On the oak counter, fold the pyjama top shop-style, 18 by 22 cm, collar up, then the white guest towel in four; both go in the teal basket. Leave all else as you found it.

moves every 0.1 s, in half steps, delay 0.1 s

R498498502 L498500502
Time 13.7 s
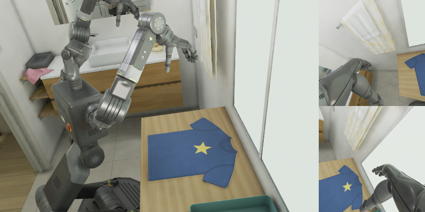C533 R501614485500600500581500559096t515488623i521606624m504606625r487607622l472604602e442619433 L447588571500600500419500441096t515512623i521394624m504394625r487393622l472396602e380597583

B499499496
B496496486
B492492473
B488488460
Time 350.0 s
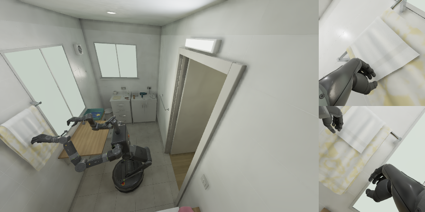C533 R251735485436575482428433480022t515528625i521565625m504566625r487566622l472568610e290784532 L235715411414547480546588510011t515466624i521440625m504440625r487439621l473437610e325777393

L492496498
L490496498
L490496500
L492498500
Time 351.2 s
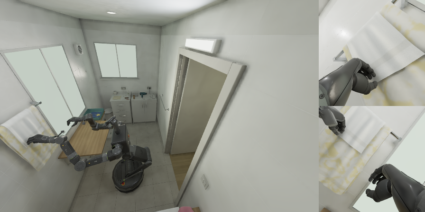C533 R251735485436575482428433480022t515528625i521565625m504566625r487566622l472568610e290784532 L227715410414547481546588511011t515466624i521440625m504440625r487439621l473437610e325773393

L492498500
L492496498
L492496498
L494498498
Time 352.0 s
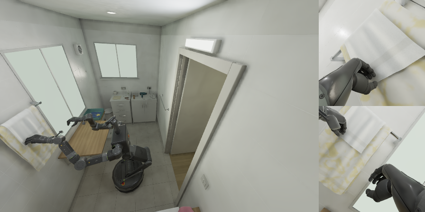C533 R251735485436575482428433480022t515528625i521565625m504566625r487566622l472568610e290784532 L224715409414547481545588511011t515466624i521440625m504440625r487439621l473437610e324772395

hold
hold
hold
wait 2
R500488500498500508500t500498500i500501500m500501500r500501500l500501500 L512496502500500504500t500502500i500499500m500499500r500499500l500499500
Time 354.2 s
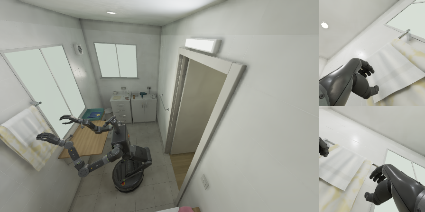C533 R243712475409504458496400499043t515518625i521576625m504576626r487576622l472578610e294803532 L244709417401497488498600499039t515480624i521426625m504426626r487425622l473423609e329796390

R497482470489492536500e511520476 L524492509491508530500
R499484468491492536500t500497500i500503500m500503500r500503500l500503500 L522492509491508530500t501504500i500497500m500497500r500496500l500497500
R499486468493492534500 L518492509491506530500t501502500r500498500
R499490470493494532500t500497500i500502500m500502500r500503500l500502500 L516492507491506528500t500503500i500497500m500497500r500497500l500497500
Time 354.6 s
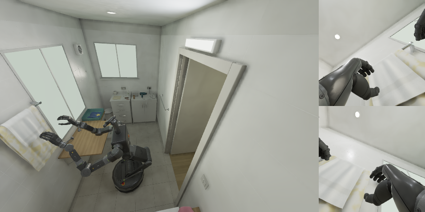C533 R242707468414478454522403506049t515515625i521579625m504579626r487579622l472582610e296808527 L248707419403476495476597494047t515484624i521422625m504422626r487422622l472420609e329805396

R501490470493494530500 L516494507489506526500
R503492470495494528500t500497500i500503500m500503500r500503500l500502500 L514494507489506526500t500504500i500497500m500497500r500496500l500497500
R503494472495494526500i500502500m500502500 L512494506489506524500t500502500r500498500e487510570
R503496476495496524500t500497500i500503500m500503500r500503500l500503500e516490449 L512494506491506522500t500503500i500496500m500496500r500497500l500497500e490502548
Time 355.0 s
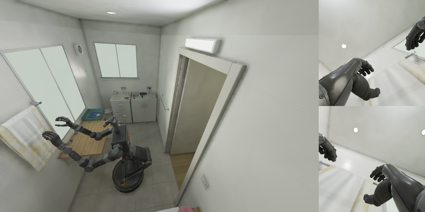C533 R242705462423458451541410512054t515512625i521581625m504581626r487582622l472584610e301811511 L251705420409458501458590488053t515487624i521419625m504419626r487419622l472417609e327811412

R503496480495496522500e507486470 L510494504493504518500e495496524
R504494490 L508494502496502512500t500502500r500498500
L506496502
hold
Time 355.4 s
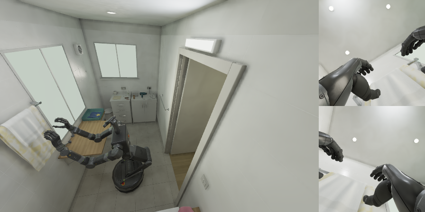C533 R243704457432447450554417516059t515510625i521584625m504584626r487585622l472587610e304809503 L253704422415447506447583485059t515490624i521416625m504416626r487416622l472414609e326811418

hold
hold
R502498500
B501501499
R502498500500500502500 B504508495
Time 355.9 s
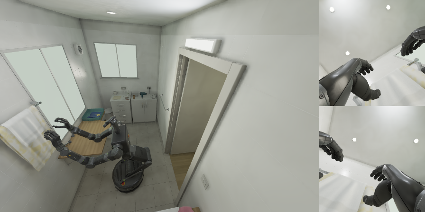C533 R243704457431447450553417516059t515510625i521584625m504584626r487585622l472587610e304809503 L253704422416447506447583485060t515490624i521416625m504415626r487415622l472414609e326811418

R502498500 B511521489
B518534482
B523542477
B524543477
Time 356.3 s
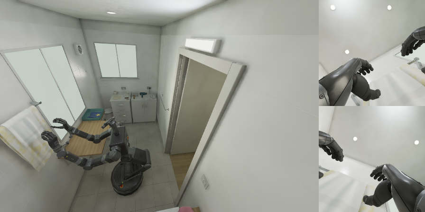C533 R239704453430446453555417513060t515510625i521584625m504584626r487585622l472587610e302809497 L248704417416447510446583487060t515490624i521416625m504415626r487415622l472414609e321811411

B521538480
B513525486
B506511493
hold
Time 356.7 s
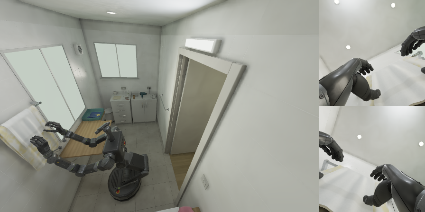C533 R232705443427447457555417510060t515510625i521584625m504584626r487585622l472587610e298809485 L239705406416447514446583490060t515490624i521416625m504415626r487415622l472414609e313811398

hold
hold
hold
hold
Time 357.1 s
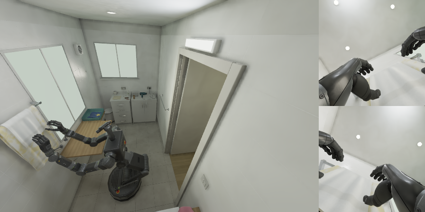C533 R234704446428446457555417511060t515510625i521584625m504584626r487585622l472587610e298809485 L241704409416447514445583490060t515490624i521416625m504415626r487415622l472414609e312811398

hold
hold
hold
hold
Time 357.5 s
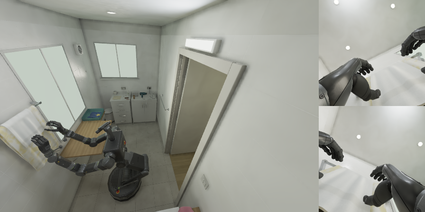C533 R233704445428446457555417510060t515510625i521584625m504584626r487585622l472587610e298809485 L240704408416447514445583490060t515490624i521416625m504415626r487415622l472414609e312811398

hold
R500512500500500502500 L500514500500500502500
R500526500500500504500e506516506 L498528502500500504500e508516506
R496534500500500504500e506518512 L496534504500500504500e510520502
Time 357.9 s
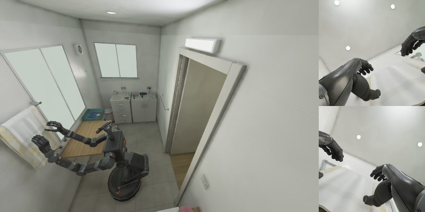C533 R233706445428446457556418510060t515510625i521584625m504584626r487585622l472587610e299810485 L240706408417446514445583490060t515490624i521416625m504415626r487415622l472414609e312812399

R494532502500500504500e503514514 L494530502498500506500e508514498
R492530500500500504500e502512510 L492528500e506512498
R492526498500500504500e502508506 L490526500500500504500e504510496
R490522498500500504500e500504504 L490522500500500504500e502506496
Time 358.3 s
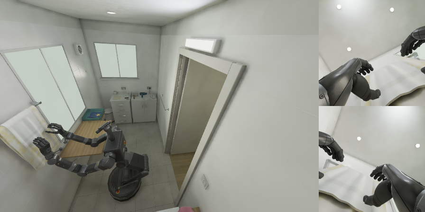C533 R231713445429443457558419510060t515510625i521584625m504584626r487585622l472587610e300813487 L238713409419444515442581489060t515490624i521416625m504415626r487415622l472414609e314816399

R490518500498500504500e498500506 L490518500500500504500e500500498
R488514500 L488516500498500504500e498498498
R488510498500500502500 L486510499498500504500e496492496
R484506497500500504500 L484506497e494488496
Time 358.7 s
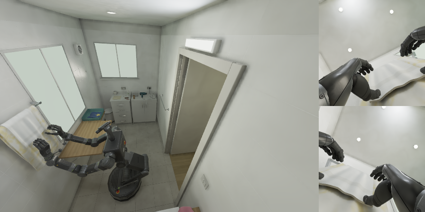C533 R229717444431442458560421511060t515510625i521584625m504584626r487585622l472587610e299814488 L235717409420442515440579489060t515490624i521416625m504415626r487415622l472414609e315816398

R480502497e488478508 L480502495500500504500e492482494
R474502495500500502500e481472513 L474502495e488476490
R468502495500500502500e480466511 L468502495500500502500e487472485
R468500493500500504500e480462507 L468500495500500502500e487468483
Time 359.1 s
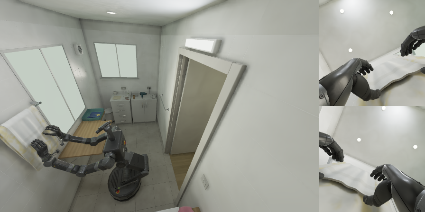C533 R223718443432440458562422511060t515510625i521584625m504584626r487585622l472587610e297810490 L230718407422440515438578489060t515490624i521416625m504415626r487415622l472414609e313813397

R468500495e482460507 L468500495e487466483
R474500495500500502500e484462505 L474498495498500502500e488468488
R480498497e488468504 L480498497e490472490
R490496498e492476504 L490496498e494480490
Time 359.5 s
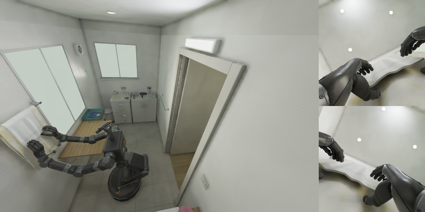C533 R217719442433438458563423512060t515510625i521584625m504584626r487585622l472587610e294803491 L223719406423439515437577488060t515490624i521416625m504415626r487415622l472414609e311807394

R496492500e494484504 L496492498e496486492
R502486500e494486506 L502486500e496488492
R502478502e492482506 L502480502e494484492
R504470502e492476508 L502470502e494478496
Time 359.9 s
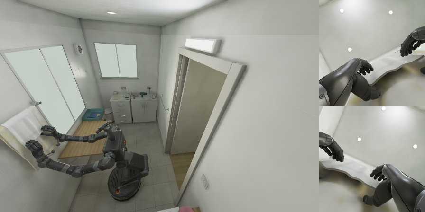C533 R215717442433439458563423512060t515510625i521584625m504584626r487585622l472587610e292799492 L222717406423439516437577488060t515490624i521416625m504415626r487415622l472414609e310804392

R502470500e492474508 L502468500e492478498
R502468500e492472508 L504468500e492478500
R502470502e492474506 L504470500e494478500
R504474502e494478504 L502474500e494480500
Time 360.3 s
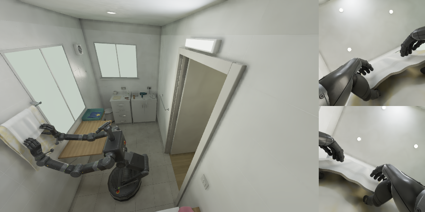C533 R215711442433439458563423512060t515510625i521584625m504584626r487585622l472587610e291794494 L222711406422439516437577488060t515490624i521416625m504415626r487415622l472414609e308800391

R504480500e496484504 L504480502e496484500
R506486500e496490504 L506486502
R510488502e498496506 L510490502
R516494503 L516494503
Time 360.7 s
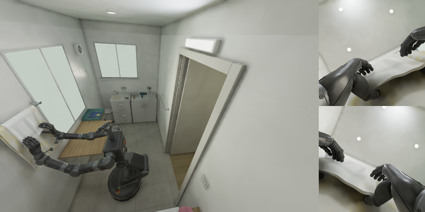C533 R215708442433439458563423512060t515509625i521584625m504584626r487585622l472587610e290791495 L222708406423439516437577488060t515490624i521416625m504415626r487415622l472414609e308797391

R522494505 L522494505
R526494507500500498500 L526494505
R530494507 L530494505502500498500
R534496505 L532496505
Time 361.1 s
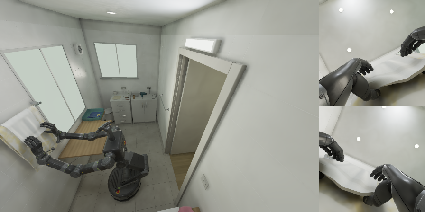C533 R219707443433439458562423512060t515509625i521584625m504584626r487585622l472587610e290795497 L226707407422439515437577488060t515490624i521416625m504415626r487415622l472414609e309800390

R534498505 L534496505
R522496505500500500500 L522498505
hold
L502498502
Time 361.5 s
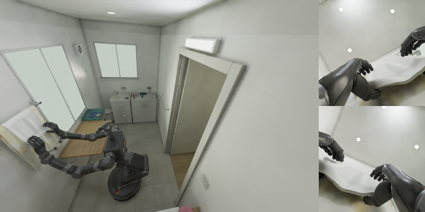C533 R224707444432440458562422511060t515509625i521584625m504584626r487585622l472587610e291800498 L231707408422440515438578489060t515490624i521416625m504415626r487415622l472414609e310805390

hold
hold
hold
hold
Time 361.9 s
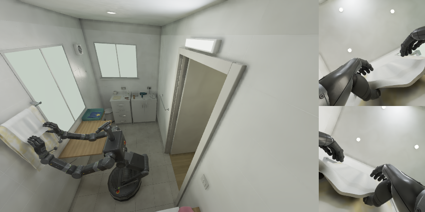C533 R224707444432440458562422511060t515509625i521584625m504584626r487585622l472587610e291800498 L231707408422439515438578489060t515490624i521416625m504415626r487415622l472414609e310805390

hold
hold
hold
hold
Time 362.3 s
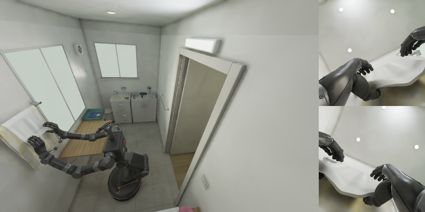C533 R224707444432440458562422512060t515509625i521584625m504584626r487585622l472587610e291800498 L231707408422439515438577489060t515490624i521416625m504415626r487415622l472414609e310805390

hold
hold
hold
hold
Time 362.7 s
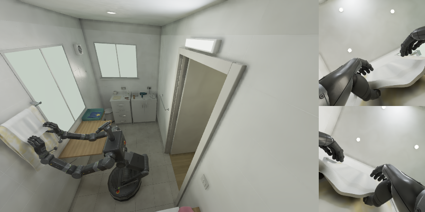C533 R224707444432440458562422512060t515509625i521584625m504584626r487585622l472587610e291800498 L231707408422439515438577489060t515490624i521416625m504415626r487415622l472414609e310805390

hold
hold
hold
hold
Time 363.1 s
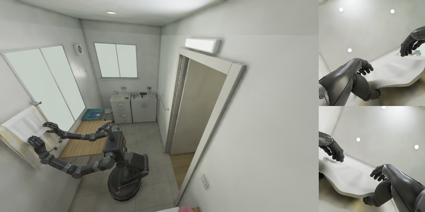C533 R224707444432440458562422512060t515509625i521584625m504584626r487585622l472587610e291800498 L231707408422439515438577489060t515490624i521416625m504415626r487415622l472414609e310805390

hold
hold
hold
hold
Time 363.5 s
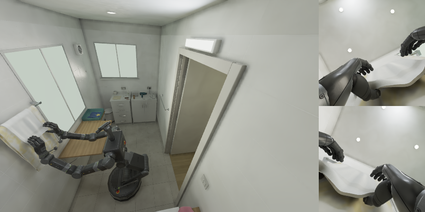C533 R224707444432440458562422512060t515509625i521584625m504584626r487585622l472587610e291800498 L231707408422439515438577489060t515490624i521416625m504415626r487415622l472414609e310805390

Rt500501500i500499500m500499500l500501500 Lt500499500m500501500r500501500l500501500
Rt500503500r500494500l500495500 Lt500497500i500501500r500505500l500505500
R504500500t501508499i500496500m500498499l500493500 Lt501491500i500504500m500502500r500506500l500505500
Rt500502500i500498500m500499500r500496500l500497499 Lt500498500i500501500r500503500l500502500
Rt500507500i500495500m500497500r500496500l500496499 Lt500493499i500504499m500504499r500503500l500503500
Rt500499500i500499500m500499500r501500500l500501500 Lt500501500i500501500m500501500r501500500l500499500
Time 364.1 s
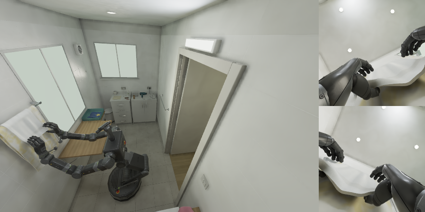C533 R224707443432440458562422511053t515514624i521581625m504583625r487580622l472582609e291800498 L231707408422439515438577489053t515485624i521418625m504417626r487420622l472418609e310805390

Rt500501500i500499500r500499500l500499500 L504500500t500499500m500501500r500502500l500502500
Ri500499500m500499500r500499500l500499500 Li500501500r500501500l500501500
R504500502i500499500m501500500r500498500l500497500 Li500501500r500503500l500503500
Rt500506500i500497500m500498500r500497500l500497500 Lt500493500i500504500m500502500
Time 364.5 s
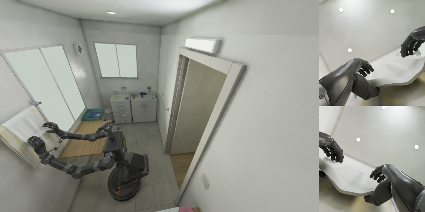C533 R224707443432440458562422512049t515515624i521579625m504581625r487578622l472580609e291800498 L231707408422439515438578489050t515484624i521420625m504419625r488422622l472420609e310805390

Rt500501500i500498500m500497500r500500499l501500500 Lt500499500i500503500m500503500r500501500l501500500
Rt500504500i500497500m500498500r500497500l500497500 Lt500497500m500502500r500502500l500502500
Rt501511498i500493499m500496499r500496500l500496500 Lt500490498i500506499m500504499r500503500l500504500
Rt500501500i500498500m500496500r500499500l500499500 L504500500t500499500i500503500m500504500r500501500l500502500
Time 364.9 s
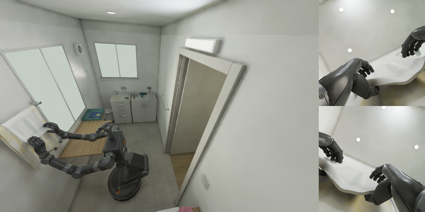C533 R224707444432440458562422512043t515519624i521576625m504579625r487575622l472577609e291801498 L231707408422439515438577489043t515481624i521423625m504421625r488425622l472422609e310805390

Rt500505499i500497500m500497500r500497500l500497500 Lt500495499i500503500m500503500r500503500l500503500
Rt499495501i500502501r500502500l500502500 Lt500505501i500499501r500499500l500499500
Rt499498500i500500501r500499500l500499500 Lt500503500r500501500l500501500
R504500500t500499500i500499500r500498500l500498500 Lt500502500i499500500r500503500l500502500
Rt500505499i500496499m500499500r500495500l500495500 Lt500495500i500503500m500501500r500505500l500504500
